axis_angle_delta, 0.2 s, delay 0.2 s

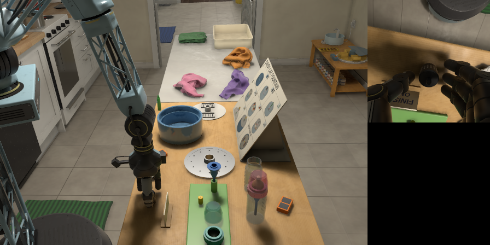R 462 -360 41, -1 0 -100, 26 97 0, 55, tips 0 -40 176, 30 38 178, 0 38 178, -30 38 178. Base. Camera 317 -1201 804, 27 82 -51, 94 -34 -5

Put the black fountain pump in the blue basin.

position: 0.0 0.0 -0.2; rotation: -0.76 -0.64 0.07 0.2; gripper: 5.4; thumb: 0.0 0.2 0.0; index: 0.0 -0.2 0.0; middle: 0.0 -0.2 0.0; ring: 0.0 -0.2 0.0
